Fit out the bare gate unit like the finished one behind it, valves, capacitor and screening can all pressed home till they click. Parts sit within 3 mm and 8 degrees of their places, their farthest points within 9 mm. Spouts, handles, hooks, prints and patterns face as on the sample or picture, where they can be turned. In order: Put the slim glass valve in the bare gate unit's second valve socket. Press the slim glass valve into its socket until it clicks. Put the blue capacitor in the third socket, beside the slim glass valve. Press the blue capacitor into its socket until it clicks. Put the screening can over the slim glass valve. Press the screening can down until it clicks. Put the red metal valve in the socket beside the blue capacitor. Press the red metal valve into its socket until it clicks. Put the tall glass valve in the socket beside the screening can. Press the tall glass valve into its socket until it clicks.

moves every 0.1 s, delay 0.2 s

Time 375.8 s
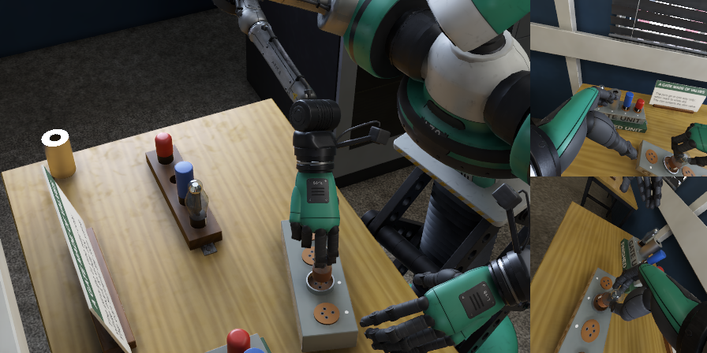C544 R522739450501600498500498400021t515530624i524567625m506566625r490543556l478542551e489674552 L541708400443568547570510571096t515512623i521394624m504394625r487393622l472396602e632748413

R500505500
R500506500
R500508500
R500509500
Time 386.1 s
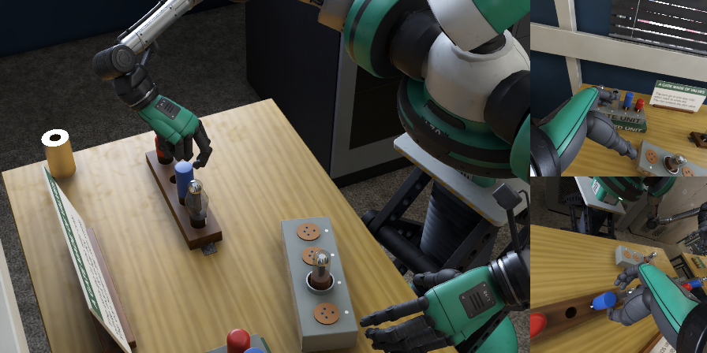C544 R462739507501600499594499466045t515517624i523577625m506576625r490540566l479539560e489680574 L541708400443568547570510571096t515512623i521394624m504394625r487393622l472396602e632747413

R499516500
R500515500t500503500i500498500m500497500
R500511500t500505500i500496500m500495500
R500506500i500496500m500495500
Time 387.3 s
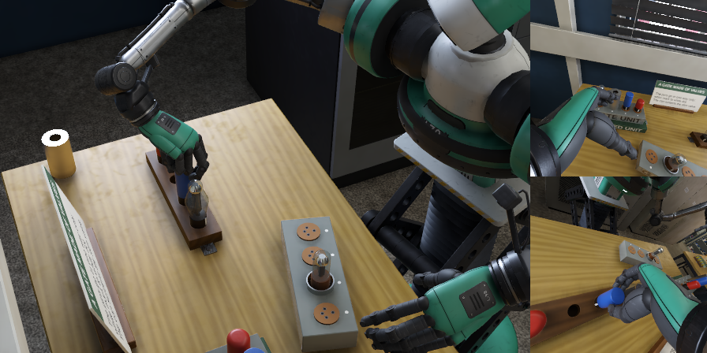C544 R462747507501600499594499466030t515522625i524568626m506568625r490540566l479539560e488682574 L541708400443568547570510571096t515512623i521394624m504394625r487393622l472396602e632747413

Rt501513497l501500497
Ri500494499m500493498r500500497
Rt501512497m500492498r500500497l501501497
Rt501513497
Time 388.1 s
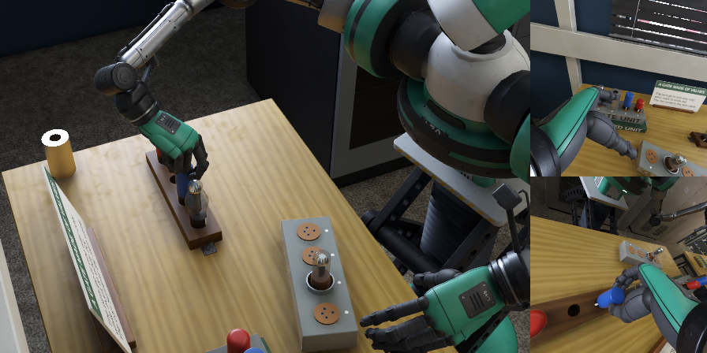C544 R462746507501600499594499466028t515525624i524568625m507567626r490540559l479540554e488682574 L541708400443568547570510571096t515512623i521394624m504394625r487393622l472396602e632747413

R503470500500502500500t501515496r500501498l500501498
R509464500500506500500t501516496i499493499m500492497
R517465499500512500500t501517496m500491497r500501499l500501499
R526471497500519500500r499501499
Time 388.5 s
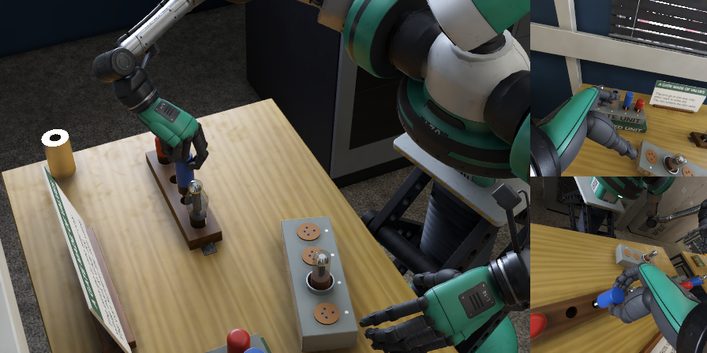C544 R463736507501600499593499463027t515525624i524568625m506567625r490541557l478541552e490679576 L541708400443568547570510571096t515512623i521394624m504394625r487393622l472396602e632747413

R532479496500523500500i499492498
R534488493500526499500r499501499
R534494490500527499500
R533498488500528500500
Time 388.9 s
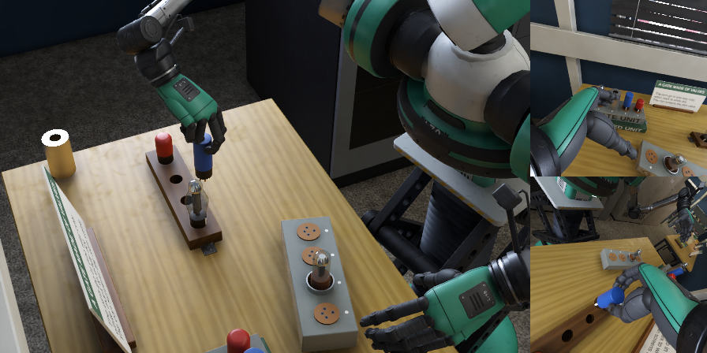C544 R473727505500600499580500440027t515525624i524568625m506567626r490542556l478542551e494677585 L541708400443568547570510571096t515512623i521394624m504394625r487393622l472396602e632747413

R532499486500528500500
R530500485500528500500
R529500484500528500500
R528499483500528500500
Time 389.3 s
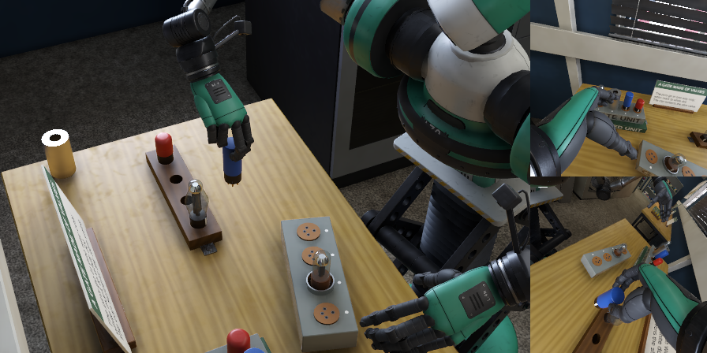C544 R486726500500600500551500414027t515525624i524568625m506566626r489543556l478542551e499678596 L541708400443568547570510571096t515512623i521394624m504394625r487393622l472396602e632748413

R528499482499528500500
R528499481499528500500
R528499480500528500500
R527500479500528499500e503469481
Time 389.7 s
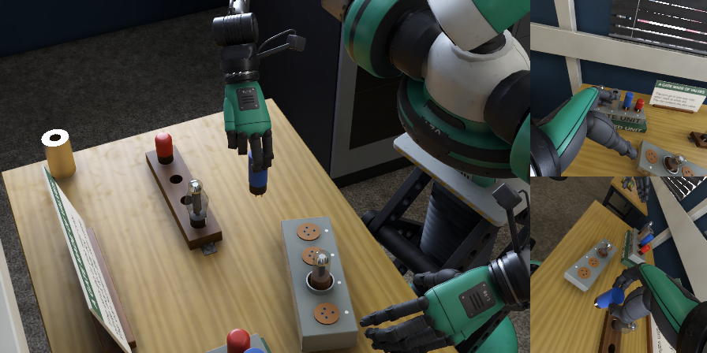C544 R499726491500600500510500400027t515525624i524568625m506566625r489543556l478542551e502674598 L541708400443568547570510571096t515512623i521394624m504394625r487393622l472396602e632747413

R526501478499528500500
R524503476499528500500
R523504474499528500500
R523507473499527500500e506465446
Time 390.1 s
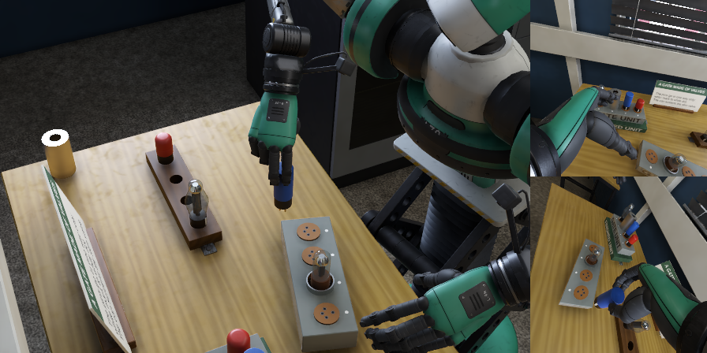C544 R510727482500600501472501404027t515525624i524568625m506566625r489543556l478542551e505658587 L541708400443568547570510571096t515512623i521394624m504394625r487393622l472396602e632748413

R521508472499526500500e499481443
R517509474499524499500e492496446
R514508477499520499500e478520452
R511507482499514500500e467540463
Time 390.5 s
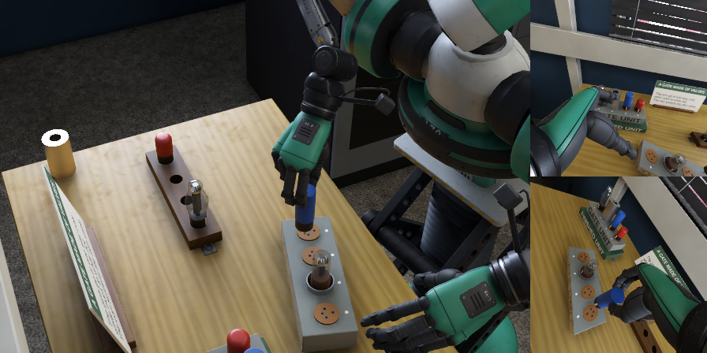C544 R518731471500600501440501420027t515525624i524568625m506566626r489543556l478542551e505648564 L541708400443568547570510571096t515512623i521394624m504394625r487393622l472396602e632748413

R506505488499510500500e469545474
R502503494e481532486
R501501498500502500500e491517494
hold
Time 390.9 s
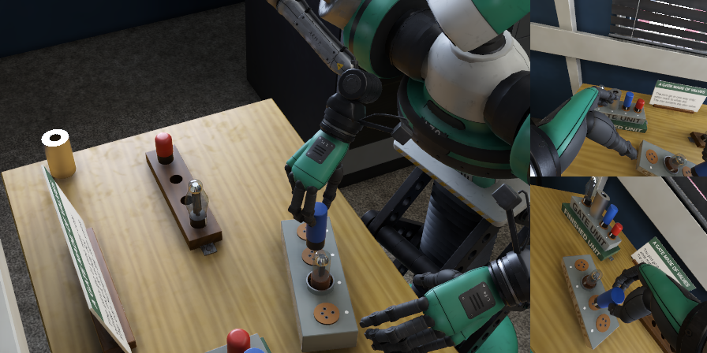C544 R521733465500600500428501431027t515525624i524568625m506566626r489543556l478542551e494663553 L541708400443568547570510571096t515512623i521394624m504394625r487393622l472396602e632748413

hold
hold
hold
hold
hold
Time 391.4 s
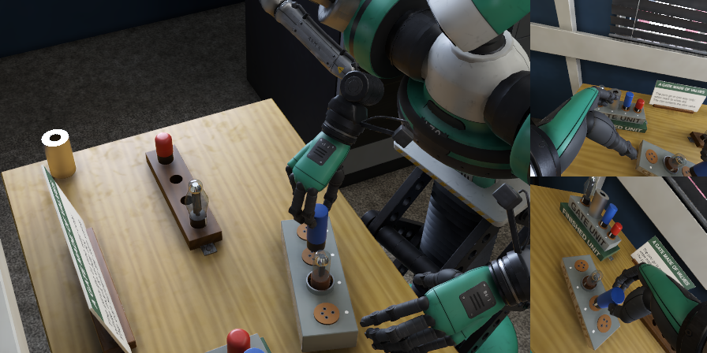C544 R521733465500600500428501431027t515525624i524568625m506566625r489543556l478542551e493665552 L541708400443568547570510571096t515512623i521394624m504394625r487393622l472396602e632748413

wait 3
R500501500499500500500
R499502500499499500500
R499504500499498500500t500516496m500490496
R500504500
R500504500
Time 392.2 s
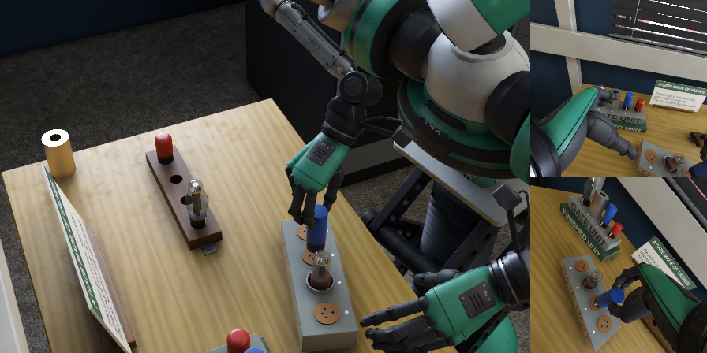C544 R521734465500600500428500431027t515525624i524568625m506566625r489543556l478542551e493665553 L541708400443568547570510571096t515512623i521394624m504394625r487393622l472396602e632748413

R500504500
R500504500
R501505500
R501506500
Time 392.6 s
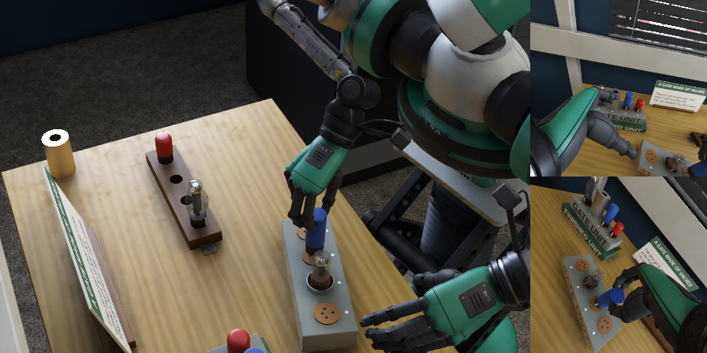C544 R521735465500600499429500430027t515525624i524568625m506566625r489543556l478542551e492666553 L541708400443568547570510571096t515512623i521394624m504394625r487393622l472396602e632748413

R500508500e497507497
R500508501e496509498
R500507501e497508498
hold
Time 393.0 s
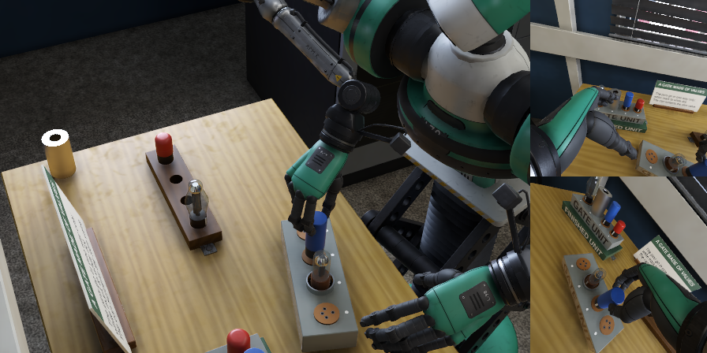C544 R521738465500600499429500430027t515525624i524568625m506566625r489543556l478542551e492667552 L541708400443568547570510571096t515512623i521394624m504394625r487393622l472396602e632748413

hold
hold
R500502500t500513497i499495498m500493497
R500501500t500504499i500498499m500498499
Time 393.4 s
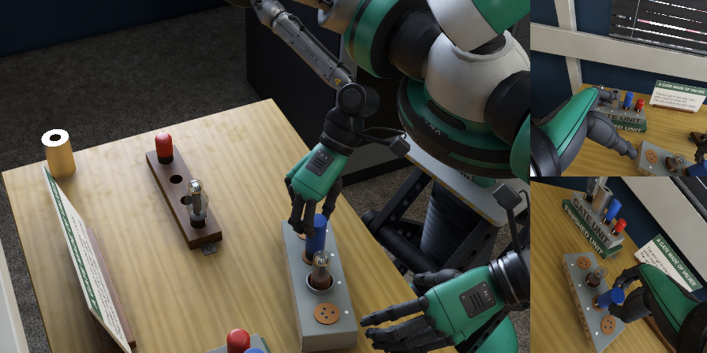C544 R521739465500600499429499430027t515525624i524568625m507566625r489543556l478542551e491669551 L541708400443568547570510571096t515512623i521394624m504394625r487393622l472396602e632748413

R500500500t500499500i500501500m500501500
R500499500t500499500i500501500m500501500
R500497500t500498500i500502500m500502500
R500494500t500498500i500502500m500502500
R501489500t500495500i500505500m500507500r500499501l500499501
R501486500t500504500i499498500m500498500r501498510l501497509
R501485499501500499500t500510500i499492500m500490500
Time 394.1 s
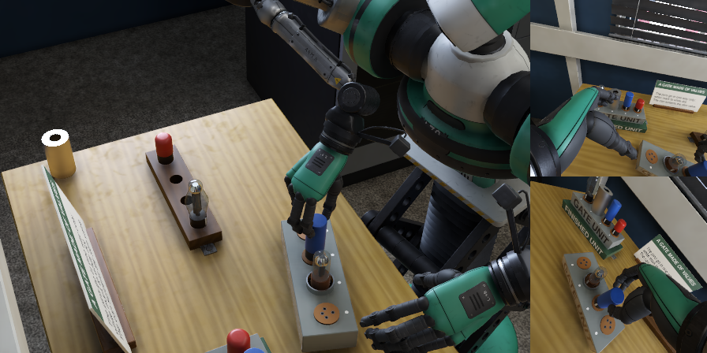C544 R521738465500600499429500430033t515522624i524570625m507569625r489543556l478542551e491668552 L541708400443568547570510571096t515512623i521394624m504394625r487393622l472396602e632748413

R501487499t500513500i500489500l501499506
R501492500t500512500i500489500m500489500
Rt500504500i500496500m500495500
R500499500t500504500i500496500m500497500
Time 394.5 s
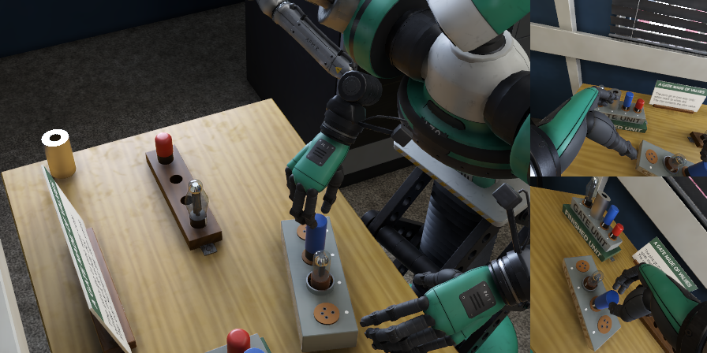C544 R521733465501600500429501430020t515529624i524565625m507563625r490540565l479539559e492666553 L541708400443568547570510571096t515512623i521394624m504394625r487393622l472396602e632748413

R500500500t500502499i500499500m500498499
Rt501509497i499495499m499496498r500500498l500500498
Rt500501500i499500500m500499500r499500500l500500501
Rt500505498i500498499m500498499r500500499l500500499
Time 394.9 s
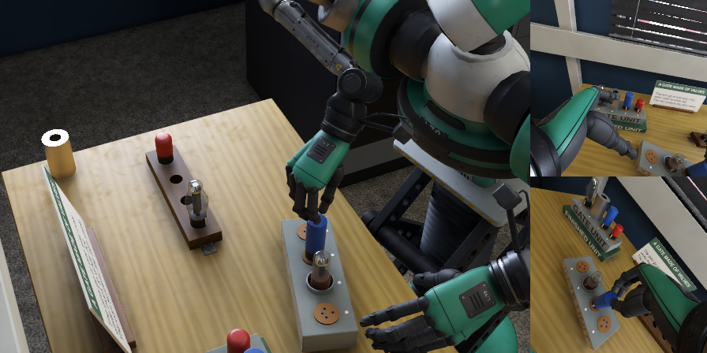C544 R521732465501600500429501430008t515535624i524559625m507557625r490541566l479539559e493666553 L541708400443568547570510571096t515512623i521394624m504394625r487393622l472396602e632748413

Rt501509497i500496498m500496498r500500497l500501498
Rt500499500i501501500m500501500r500500501l501500500
R500504500t500502500i500499500m500499500r500500501l501500500
R501507500t500506498i499497499m500497499r500501498l500500498e497505498
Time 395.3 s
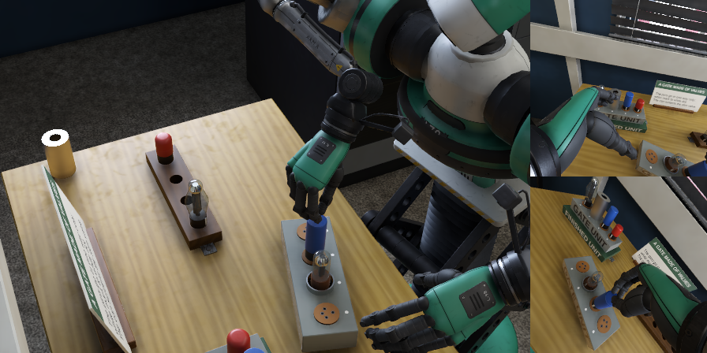C544 R521732465501600500429501430000t516544621i523555624m506553623r490541563l479539558e493666553 L541708400443568547570510571096t515512623i521394624m504394625r487393622l472396602e632748413

R501508501t501511496i499494498m499495498r500500497l500500497
R500506501t499493503i500502502m500504502r500499502l500500502
R500506500t499492503i501502502r500499503l500499502
R500508501i501504502l500500502
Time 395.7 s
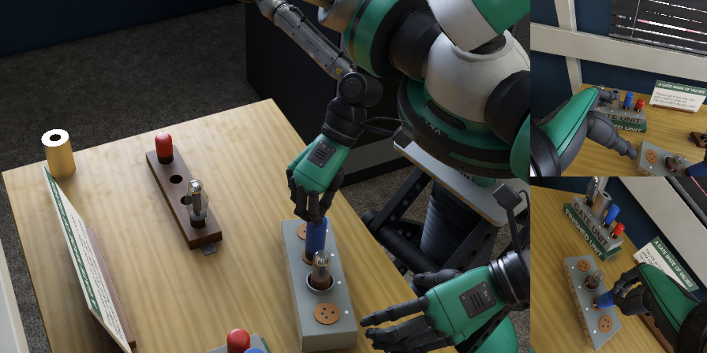C544 R521734465501600500429501430000t516545621i523554623m506553623r490541562l479539556e492667552 L541708400443568547570510571096t515512623i521394624m504394625r487393622l472396602e632747413

R500508501t500494501r500500501l500500501
R500509501i501505501
Rt500493502i501505502
Rt500492503i501506502m500503502
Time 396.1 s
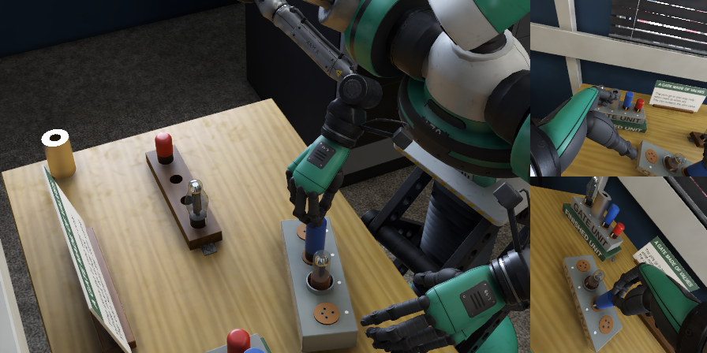C544 R521735465501600499429500430000t515541623i523554625m506555625r490540566l479539559e492667552 L541708400443568547570510571096t515512623i521394624m504394625r487393622l472396602e632748414

Rt500491503
Ri501507502m501504502
R500508501t500489503i501507502
R501499501i502507502
R500488501t500485503i502510502m500507502
R495477503t500484501i501514501m500512501e502495511
R492472505t500490499i499512499m500513499e501496516
R494481505t500490499i499512499m500514499
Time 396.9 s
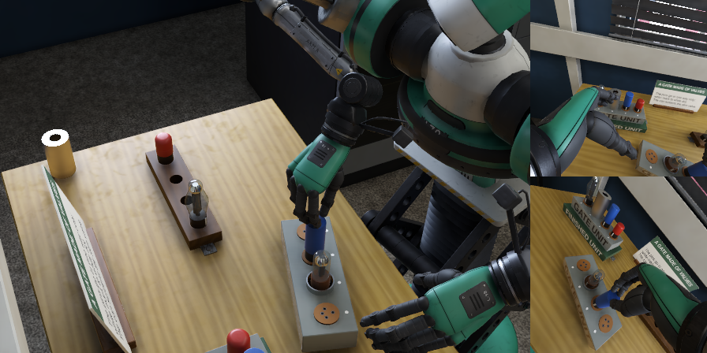C544 R521733465501600500429501430014t515531626i525561626m507559626r490540566l479539559e492666553 L541708400443568547570510571096t515512623i521394624m504394625r487393622l472396602e632748413

Rt500488499i499512499m500514499
Rt500487500i500512500m500514500
Rt500491500
hold
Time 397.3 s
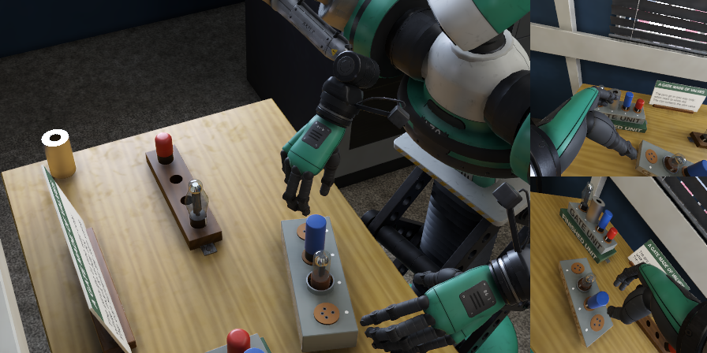C544 R519726467501600500429501430049t515515625i524579626m507579625r490540566l479539559e493665557 L541708400443568547570510571096t515512623i521394624m504394625r487393622l472396602e632748413

R499499500
R495498501500501501500
R487496503501502502500
R477494506501504504500e503494512
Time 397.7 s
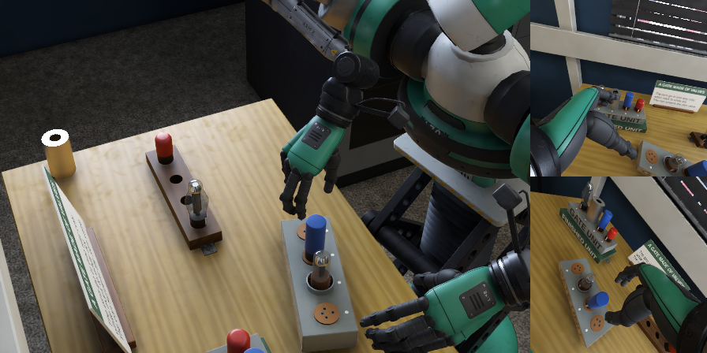C544 R519725466501600500429501430061t515509625i524585626m507586626r490540566l479539559e493665557 L541708400443568547570510571096t515512623i521394624m504394625r487393622l472396602e632747413

R467491509501505506500e506490517
R458486513501507508500e508488522
R451482518501509508500e509490526
R444478524501511509500e510491530
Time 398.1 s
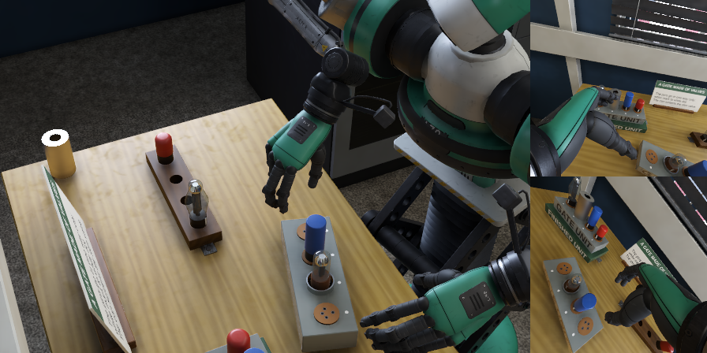C544 R508723469495600502425497434062t515508625i524585626m507586626r490540566l479539559e495662564 L541708400443568547570510571096t515512623i521394624m504394625r487393622l472396602e632748413

R439475531501512509500e512492534
R437471538501513509500e514494538
R436470547501514508500e516498540
R437469554501514507500e518502542
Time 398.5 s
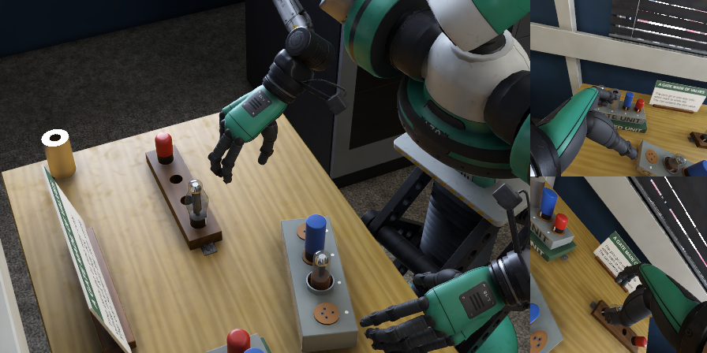C544 R484714480483599505417489446062t515508625i524585626m507586626r490540566l479539559e500659578 L541708400443568547570510571096t515512623i521394624m504394625r487393622l472396602e632747414

R440470561500514505500e518507543
R445474566499514503500e518512542
R450480569499513501500e517518540
R457488569498511499500e516524537
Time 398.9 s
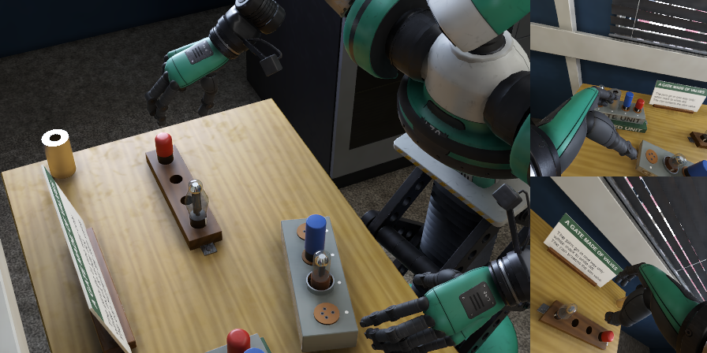C544 R459702503477597509409482463062t515508625i524585626m507586626r490540566l479539559e507662596 L541708400443568547570510571096t515512623i521394624m504394625r487393622l472396602e632747413

R463496565498509497500e513529533
R468504559497507496500e509534528
R473513551497504495500e506536522
R478519541497502494500e503536516
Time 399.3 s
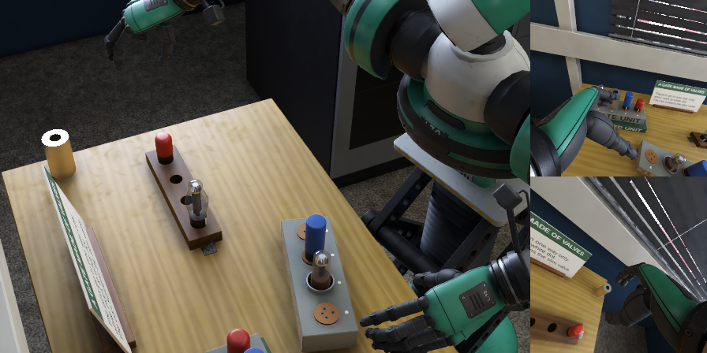C544 R443698530481598508404483477062t515508625i524585626m507586626r490540566l479539559e513674609 L541708400443568547570510571096t515512623i521394624m504394625r487393622l472396602e632748413

R483524530497499493500e499537510
R486527518498496493500e495536504
R488527507498494494500
R490526498498492495500
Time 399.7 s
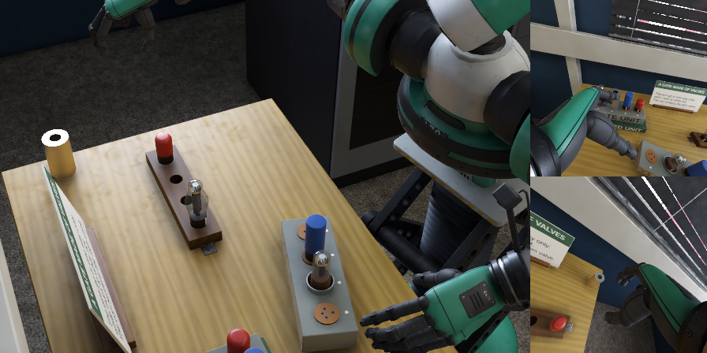C544 R435706545490599502403491478062t515508625i524585626m507586626r490540566l479539559e512690614 L541708400443568547570510571096t515512623i521394624m504394625r487393622l472396602e632747413

R492523490499491495500e488527491
R494520485500490496500
R495516480500490498500e486521486
R497515481500491498500e490512489
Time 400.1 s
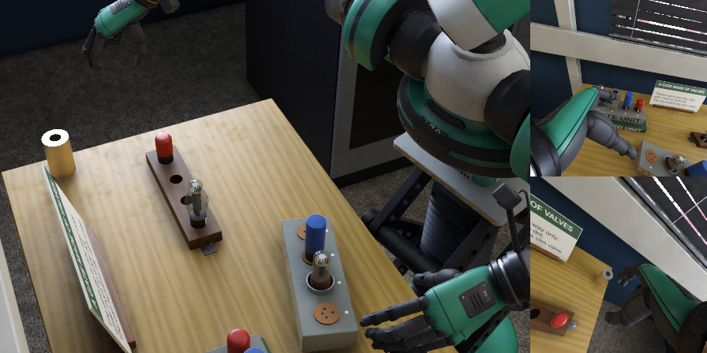C544 R431716544497600499406497467062t515508625i524585626m507586626r490540566l479539559e508701610 L541708400443568547570510571096t515512623i521394624m504394625r487393622l472396602e632748414

R498510481500491499500e490511488
R499506483500492499500e491510488
R499505486501494500500e493505491
R500503490500496500500
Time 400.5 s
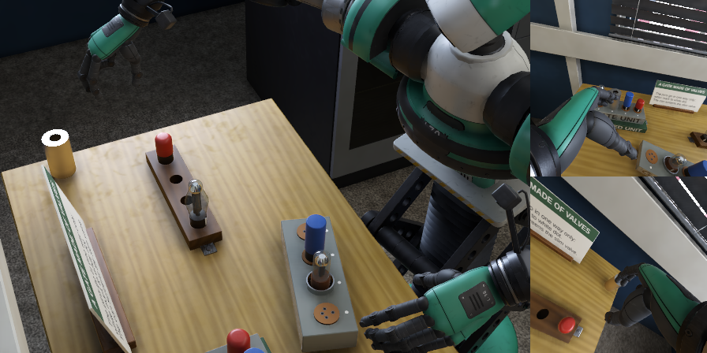C544 R430722535500600499411500454062t515508625i524585626m507586626r490540566l479539559e503706605 L541708400443568547570510571096t515512623i521394624m504394625r487393622l472396602e632748413

R500502494500498500500
hold
hold
hold
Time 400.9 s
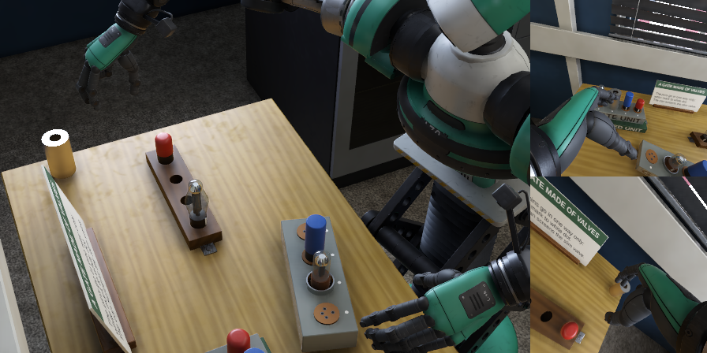C544 R430723532500600500413500450062t515508625i524585626m507586626r490540566l479539559e502707604 L541708400443568547570510571096t515512623i521394624m504394625r487393622l472396602e632748413

hold
R496503501
R489508501
R473517502500499500500
R458526504
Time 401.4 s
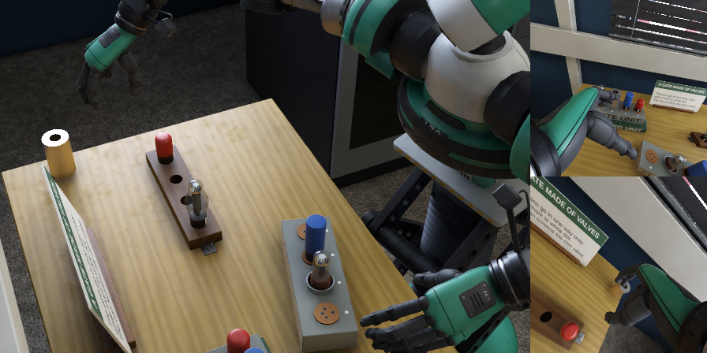C544 R428724532500600500413500450062t515508625i524585626m507586626r490540566l479539559e501708603 L541708400443568547570510571096t515512623i521394624m504394625r487393622l472396602e632748413

R448533505
R446535505500499501500
R452531504
R461525504
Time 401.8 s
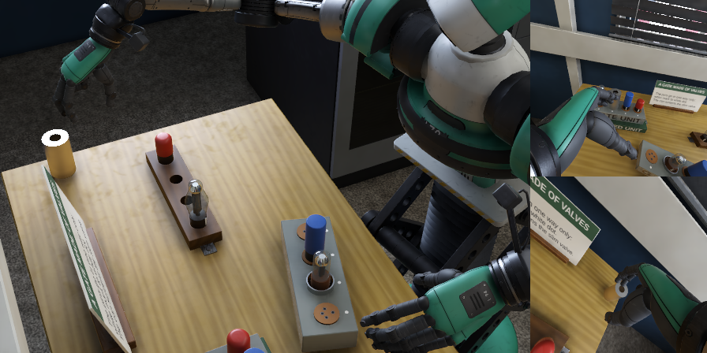C544 R411735534501600500414501449062t515508625i524585626m507586626r490540566l479539559e495714592 L541708400443568547570510571096t515512623i521394624m504394625r487393622l472396602e632748413

R473516503
R484509502
R493503501
hold
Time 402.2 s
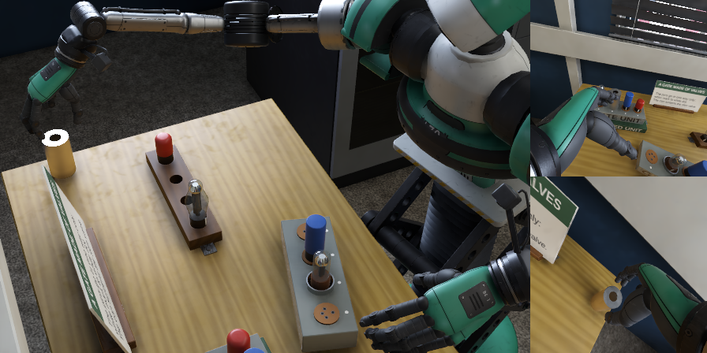C544 R397744535500600500414500449062t515508625i524585626m507586626r490540566l479539559e491716582 L541708400443568547570510571096t515512623i521394624m504394625r487393622l472396602e632748413

R499500500
R500500500
hold
hold
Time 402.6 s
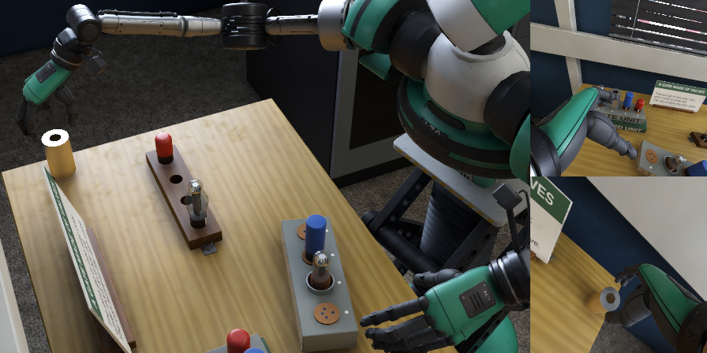C544 R396745535499600500414500449062t515508625i524585626m507586626r490540566l479539559e491716581 L541708400443568547570510571096t515512623i521394624m504394625r487393622l472396602e632748413

hold
R500502500
R500506500
R501511500
R501514500499500499500
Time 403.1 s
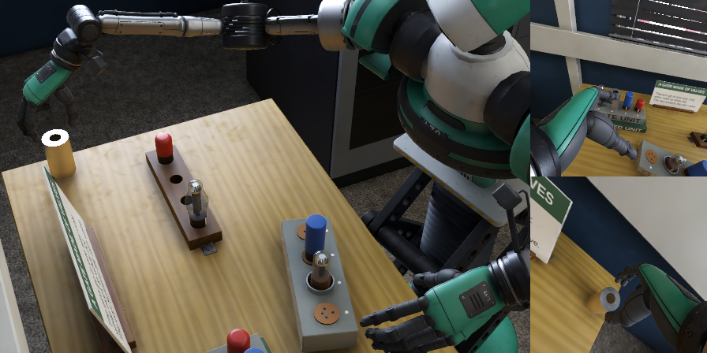C544 R396745535499600500414499449062t515508625i524585626m507586626r490540566l479539559e491716581 L541708400443568547570510571096t515512623i521394624m504394625r487393622l472396602e632748413

R500515500
R500515500i500498500m499497500
R500510500t500502500i500496500m499495500
R500506500m500495500
